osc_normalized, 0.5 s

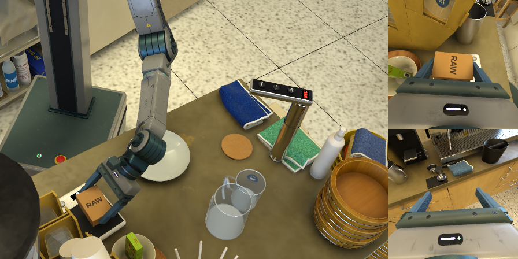R 701 -251 168, 77 39 -50, 44 -90 -2, 110. L 682 346 89, 53 -53 -66, -71 -71 0, 89. Camera 1280 550 1214, -63 1 -78, -15 98 13

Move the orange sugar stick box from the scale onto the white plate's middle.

[0.000, 0.000, 0.000, 0.000, 0.000, 0.000, -1.00, -0.008, 0.001, 0.009, 0.000, 0.000, 0.000, -0.60]
